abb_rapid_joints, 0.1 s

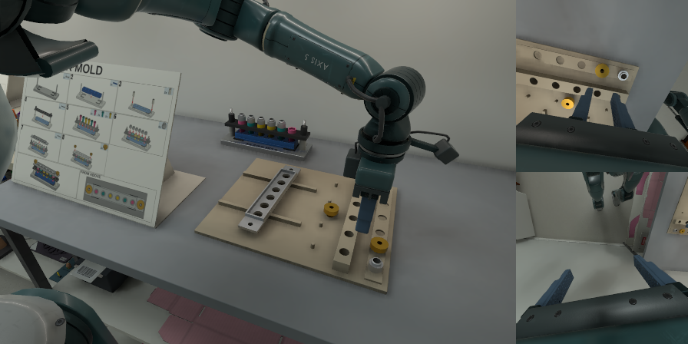R joints -39 137 81 112 -46 101 -110, 317 -154 492, 0 0 -100, 0 100 0, 110. L joints 50 71 -71 106 -108 75 16, 389 368 81, 0 0 -100, -33 -94 0, 34. Torso joints 491. Base. Camera 246 -42 425, -7 84 -54, 100 8 0
T_ROB_R: MoveAbsJ [-39.3,137.4,81.4,111.6,-45.7,100.6,-109.6], vmax, fine, tool0;
T_ROB_R: g_MoveTo 110.0;
T_ROB_L: MoveAbsJ [49.6,71.5,-71.3,106.0,-107.5,74.5,15.6], vmax, fine, tool0;
T_ROB_L: g_MoveTo 33.5;
Set_torso [491.0];
Set_base [0.0,0.0,0.0];

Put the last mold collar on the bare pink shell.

T_ROB_L: MoveAbsJ [50.0,66.2,-71.5,105.2,-109.8,76.4,19.4], vmax, fine, tool0;
Set_base [-0.1,-0.2,0.0];
